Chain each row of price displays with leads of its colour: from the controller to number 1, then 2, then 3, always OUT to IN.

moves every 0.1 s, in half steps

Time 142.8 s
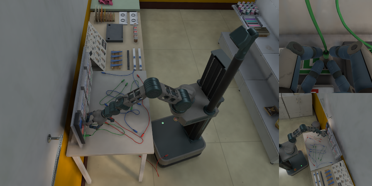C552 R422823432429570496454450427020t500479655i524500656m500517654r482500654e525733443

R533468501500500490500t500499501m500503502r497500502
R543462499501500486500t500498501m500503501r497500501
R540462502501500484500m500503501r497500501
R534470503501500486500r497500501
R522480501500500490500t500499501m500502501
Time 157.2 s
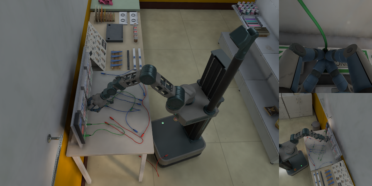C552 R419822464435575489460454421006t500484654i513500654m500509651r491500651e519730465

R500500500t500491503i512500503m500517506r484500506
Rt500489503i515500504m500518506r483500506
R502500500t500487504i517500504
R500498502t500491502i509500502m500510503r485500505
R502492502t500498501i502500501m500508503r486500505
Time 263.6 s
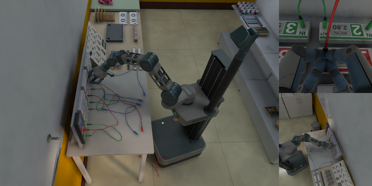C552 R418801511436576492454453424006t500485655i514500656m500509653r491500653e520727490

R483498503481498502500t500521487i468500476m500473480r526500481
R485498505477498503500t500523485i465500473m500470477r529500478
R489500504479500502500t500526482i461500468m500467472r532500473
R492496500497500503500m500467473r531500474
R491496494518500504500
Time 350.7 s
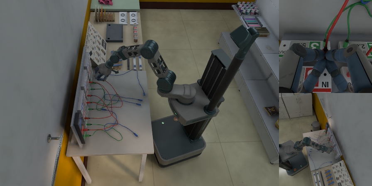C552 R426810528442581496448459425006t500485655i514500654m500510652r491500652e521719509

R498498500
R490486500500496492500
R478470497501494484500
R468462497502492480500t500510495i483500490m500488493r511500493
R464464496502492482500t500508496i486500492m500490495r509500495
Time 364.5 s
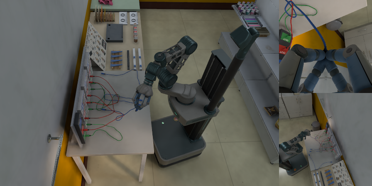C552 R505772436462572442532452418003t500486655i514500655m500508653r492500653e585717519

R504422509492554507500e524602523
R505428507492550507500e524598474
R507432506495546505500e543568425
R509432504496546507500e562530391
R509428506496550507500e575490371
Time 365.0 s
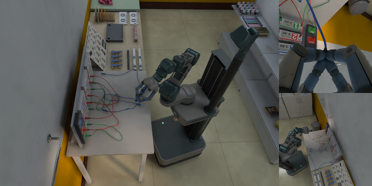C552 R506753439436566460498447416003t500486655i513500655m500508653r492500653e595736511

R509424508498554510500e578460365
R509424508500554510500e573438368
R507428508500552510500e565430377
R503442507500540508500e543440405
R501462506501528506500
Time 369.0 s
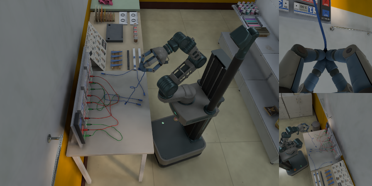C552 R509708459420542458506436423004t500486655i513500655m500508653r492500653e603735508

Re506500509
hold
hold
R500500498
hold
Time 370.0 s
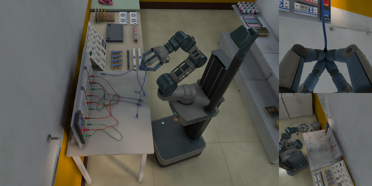C552 R510708460420542458507436423003t500486655i513500655m500508653r492500653e603735510

hold
hold
hold
hold
hold
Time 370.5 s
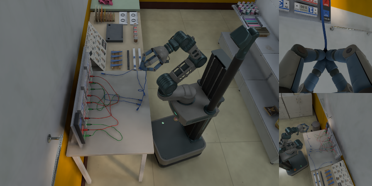C552 R510708460420542458507436423003t500486655i513500655m500508653r492500653e603735510

hold
hold
hold
hold
hold
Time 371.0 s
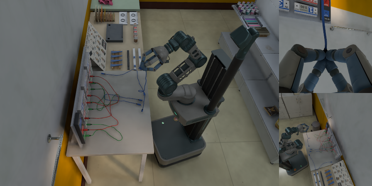C552 R510708460420542458507436423004t500486655i513500655m500508653r492500653e603735510

hold
hold
hold
hold
hold
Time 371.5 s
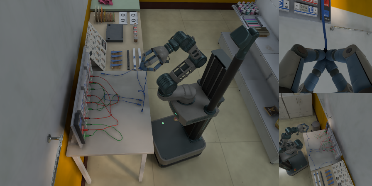C552 R510708460420542458507436423004t500486655i513500655m500508653r492500653e603735510

hold
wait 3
R496500501
R487500501
R477500503
R466498505
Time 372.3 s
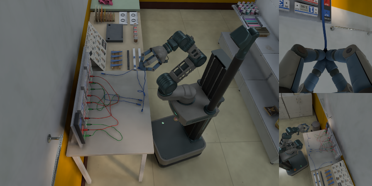C552 R508708460420542458507436423004t500486655i513500655m500508653r492500653e602734511

R459498508
R453498508
R451498508
R449498508
R451498508
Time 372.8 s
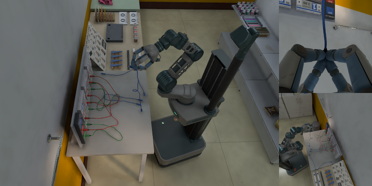C552 R495707462420543457507436423004t500486655i513500655m500508653r492500653e595726517

R451496508
R451496508498500502500
R451498508
R456502507
R460506504500500500500
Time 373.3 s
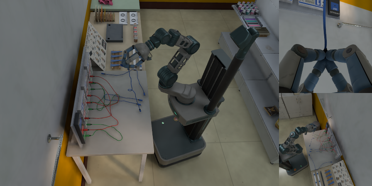C552 R484707464420542457507436424004t500486655i513500655m500508653r492500653e588717522

R469514502500502498500
R480526498503502497500
R494536490503504497500e496506499
R503546484503506495500e498518498
R513550478504508493500
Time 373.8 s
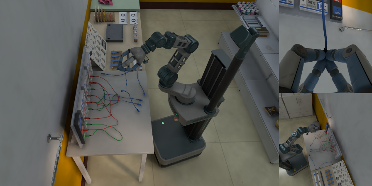C552 R479714463420545460503437423004t500486655i513500655m500508653r492500653e586716522

R519554469504510493500
R525556458504510491500
R528558453504512491500
R529558451504514489500
R527560449504516489500
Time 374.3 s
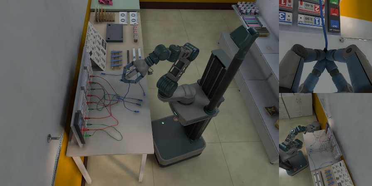C552 R485729453421553469491439421004t500486655i513500655m500508653r492500653e588725511

R522564443505516487500
R515568438505516485500
R506572434506516483500
R496576432506518483500
R484576433504518482500
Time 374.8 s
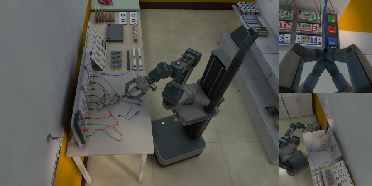C552 R488748437425564483471445422004t500486655i513500655m500508653r492500653e586719493

R473574435503516484500
R455572441503512484500
R440570446501508486500
R427568452501506488500
R420564454500504490500
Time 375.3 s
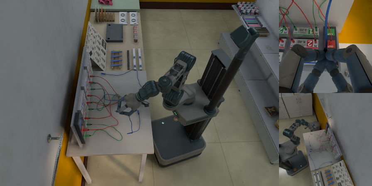C552 R478765423432573493456452424004t500486655i513500655m500508653r492500653e570708472

R417558458500504492500
R413552465498504491500
R411544475497502493500
R410538483499500496500
R409532487499498496500
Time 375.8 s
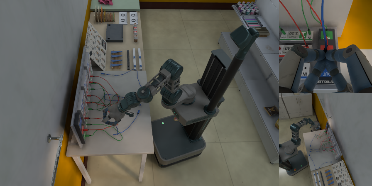C552 R454781414439579496449457426004t500486655i513500655m500508653r492500653e549709455

R408528489
R416524492498498498500
R428520493
R448514495500498500500
R468508497500498500500
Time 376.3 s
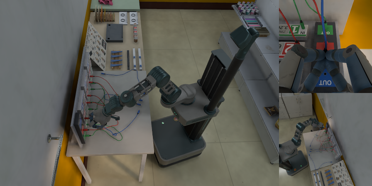C552 R434788411441581496448459425004t500486655i513500655m500508653r492500653e532717448

R484502499
R494498501
hold
hold
hold
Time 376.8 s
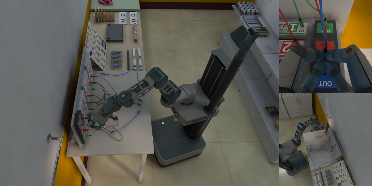C552 R432788411441581495448458425004t500486655i513500655m500508653r492500653e530718448

hold
hold
R490486498499498496500
R480472498500498492500
R470466498501498488500
R466468495500496490500
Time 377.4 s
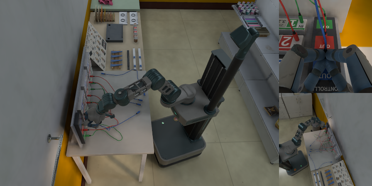C552 R428783410447584495447462424004t500486655i513500655m500508653r492500653e527720447

R470480498501498494500
R477492501
R488496499498500508500
R494496499499500516500
R496494499497500522500
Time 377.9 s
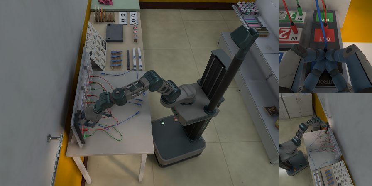C552 R424781410444583494449460424004t500486655i513500655m500508653r492500653e524723446

R494494499497500524500
R490492500496500518500
R482492500494500509500
R481496502487500503500
R487496505477500501500
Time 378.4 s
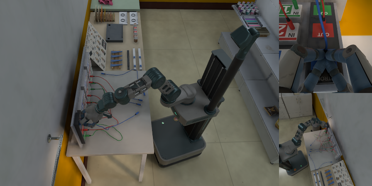C552 R423780410436576489453450427004t500485655i513500655m500508653r492500653e527720449

R487498505475500503500
R487498505481500502500
R488498499499500504500
R487496495520500504500
R488496491531500507500
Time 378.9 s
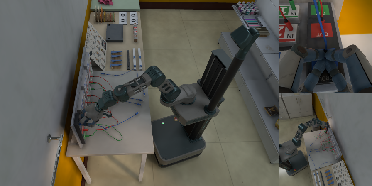C552 R423780410437577489453450427004t500485655i513500655m500508653r492500653e527719452

R488498491531502507500
R487498493521502507500
R486498497511500504500
R485498501497500503500
R483498503487500503500
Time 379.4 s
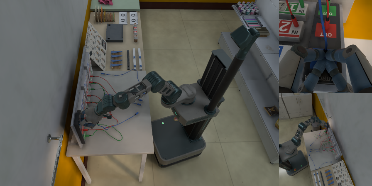C552 R423780410436577498453460421004t500485655i513500655m500508653r492500653e526722444

R483496503485500505500
hold
hold
hold
hold
hold
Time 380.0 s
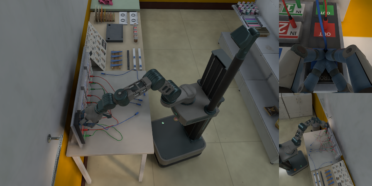C552 R423780410436577494453455424004t500485655i513500655m500508653r492500653e526721447

R484498501489502504500
R485498503479502504500
R485498505472500504500
R485498505472500504500
R485498501491500504500
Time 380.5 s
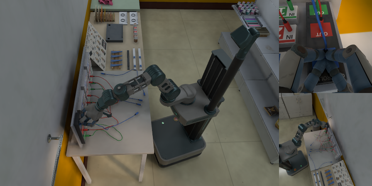C552 R423780411437575482453444432004t500485655i513500655m500508653r492500653e527718454

R485498495513500505500
R484498490527500506500
R484498490531500507500
R483498492527502506500
R483498492517502506500
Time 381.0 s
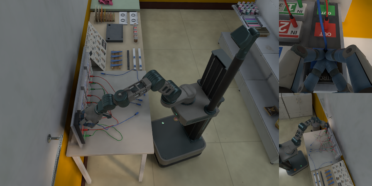C552 R423780410436577497453459422004t500485655i513500655m500508653r492500653e526722445

R482498496501500506500
R481498502487500505500
R481498502485500505500
R482498500489500506500
hold
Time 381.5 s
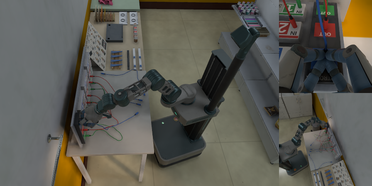C552 R423780410436577494453455424004t500485655i513500655m500508653r492500653e526721447

hold
R488498497
R494498499
R502498498
R506498499
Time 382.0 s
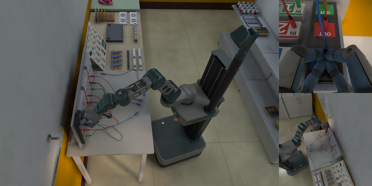C552 R423780410435576493454454424004t500485655i513500655m500508653r492500653e527720448

R508498500
hold
hold
R504498499
hold
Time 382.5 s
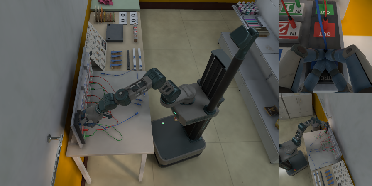C552 R423780410435575493454453425004t500485655i513500655m500508653r492500653e528719448

hold
hold
hold
hold
hold
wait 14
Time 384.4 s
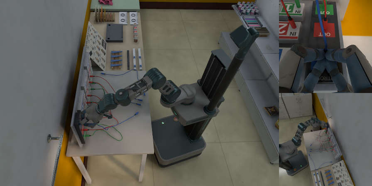C552 R423780410435575493454453424004t500485655i513500655m500508653r492500653e528719448

hold
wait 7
R508496500
R515498499
R518498500
R520496500
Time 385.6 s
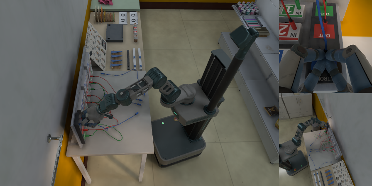C552 R425780410435575493454453424004t500485655i513500655m500508653r492500653e529718448

hold
R504500501
hold
hold
hold
hold
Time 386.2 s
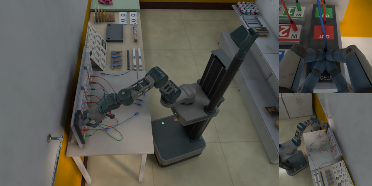C552 R427780410434575493454453424004t500485655i513500655m500508653r492500653e531718449

hold
R494504501503498488500
R487508501503494476500
R483508503502494480500
R485502503
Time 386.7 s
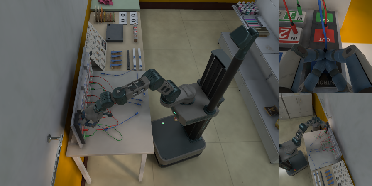C552 R425781410444582493452460422004t500485655i513500655m500508653r492500653e525721448

R492496500499500506500
R494496501499500516500
R490494500498500518500
R484492501497500514500
R481494502490500508500
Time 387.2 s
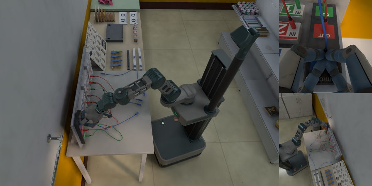C552 R424780410437577492455455423004t500485655i513500655m500508653r492500653e527720449

R483496504483500504500
R484496507475500503500
R484498507475502503500
R485496503489502504500
R486498497509500504500
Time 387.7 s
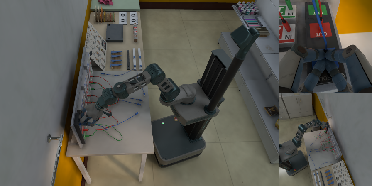C552 R423780411437575481455445429004t500485655i513500655m500508653r492500653e527718455

R485498493525500505500
R485500493532500505500
R485500493527502506500
R485500495517502506500
R484498501501500506500
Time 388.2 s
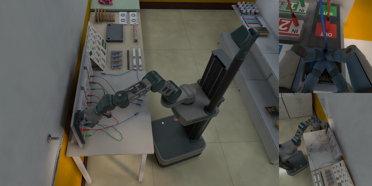C552 R423780410437577497456461419004t500485655i513500655m500508653r492500653e526722445

R483498503489500506500
R481498504487502505500
R481498502491502504500
hold
R482498500497500505500
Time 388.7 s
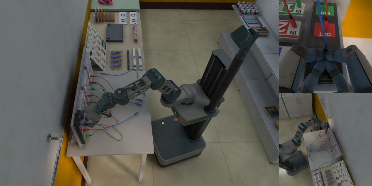C552 R423780410437577492455456422004t500485655i513500656m500508653r492500653e526721448

hold
hold
R488498499
R496500501
R502500500
R506500501
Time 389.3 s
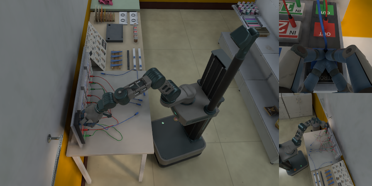C552 R423780410436576492456454423004t500485655i513500656m500508653r492500653e527720449

R506500501
hold
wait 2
Ri464500470r531500474
R502498502t500518489i473500480m500478483r522500484
Rt500502497i494500494m500499497r501500497
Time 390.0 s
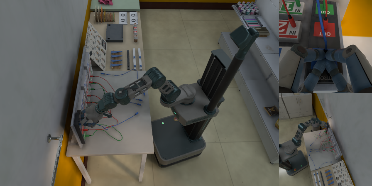C552 R423780410435576491456454423004t500485655i513500656m500508653r492500653e528719449

Rt500491502i510500501m500515504r485500504
Rt500489502i513500502m500516504r484500504
Rt500488503i514500503
R502498498t500494502r491500503
R506492499t500499500i503500501m500504501r492500503
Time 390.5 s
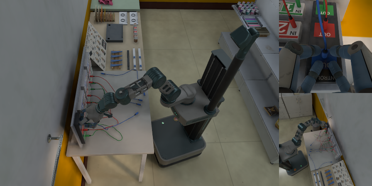C552 R424780410435576492456454423031t500473658i526500657m500523657r480500655e528719449

R514488501t500501500i499500500r492500503
R528482502r493500503
R540478504500502500500r498500500
R551484511500512498500r501500499
R561498521501524494500r502500499
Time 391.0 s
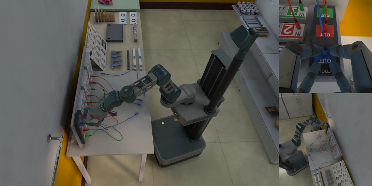C552 R432775412435576493454454425032t500474658i526500657m500525657r473500658e535715451

R569520533500538492500
R572538546500552490500r501500500
R574554555498562489500
R575562559499568487500
R576564563497572487500
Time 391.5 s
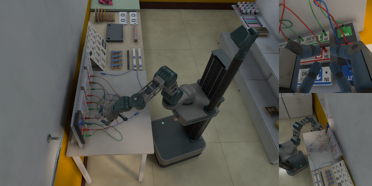C552 R448784423443580517425457450032t500474658i526500657m500525657r474500658e542713446

R578566564496572489500
R576566565494572489500
R576566563494572490500
R576566565491572492500
R576566565491570492500
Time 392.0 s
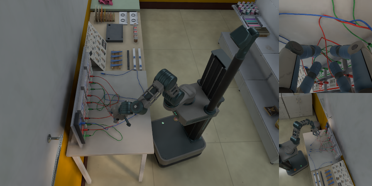C552 R469801440470586541407464508032t500474658i526500657m500525657r474500658e542714442

R576564567489570494500
R574562565489570496500
R567556557488562497500
R557548549490552498500
R540534535492538498500
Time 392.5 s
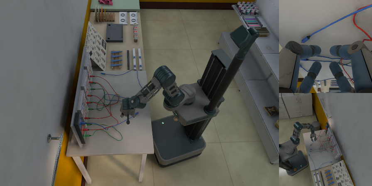C552 R490819457500591541430471565032t500474658i526500657m500525657r474500658e540714448

R526520524496526499500
R512510511498512500500
hold
R500500500
hold
hold
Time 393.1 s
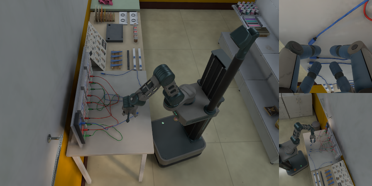C552 R493822460505592539438473573032t500474658i526500657m500525657r474500658e540713450

R503500503500508500500
R507500504500516500500
R511500506500530500500
R516500510500542500500
R521500515500554500500
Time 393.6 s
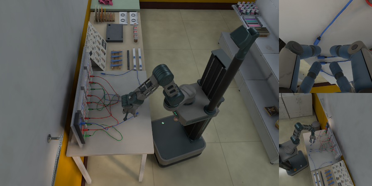C552 R497822462514592536458473586032t500474658i526500657m500525657r474500658e538714450

R527500516500560500500
R525498516500558500500
R522500513500548500500
R514500509500534500500
R509500506500522498500
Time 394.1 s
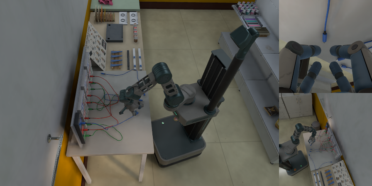C552 R502822465528592527497472596032t500474658i526500657m500525657r474500658e537714454

R503500503500512500500
R502500502
R502500500500500500500
hold
hold
R502514502506500493500
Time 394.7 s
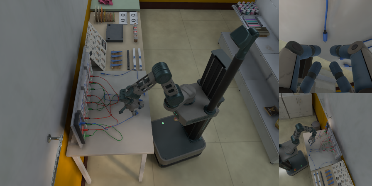C552 R503822465529592526501472596032t500474658i526500657m500525657r474500658e537714454

R503534503511498486500
R503556505519498479500
R505566505522498476500
R505558505518498481500
R502544502510500490500
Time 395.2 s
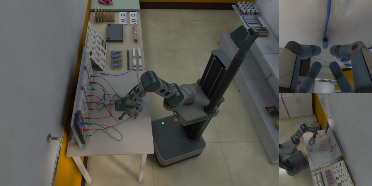C552 R504834467543581540494459591032t500474658i526500657m500525657r474500658e520727447

R502532500
R500524500
R500512500
R500506500
hold
